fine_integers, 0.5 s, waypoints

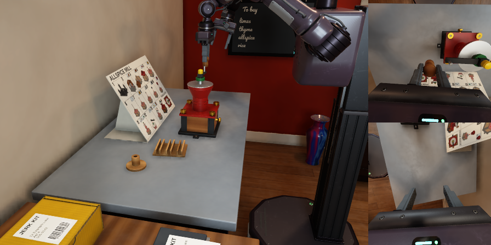R 478 -297 302, 24 20 -95, 97 -5 24, 64. L 511 -53 279, 0 0 -100, 10 100 0, 29. Base. Camera 320 1282 553, 20 -90 -40, -98 -21 -1
47825,-29669,30171,22041,21453,4903,6429,51140,-5341,27887,1542,31333,-40,2909,0,0,0

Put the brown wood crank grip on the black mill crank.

47816,-29590,30216,22037,21448,4899,6429,50909,401,30635,4322,31109,-36,0,-3,1,-5
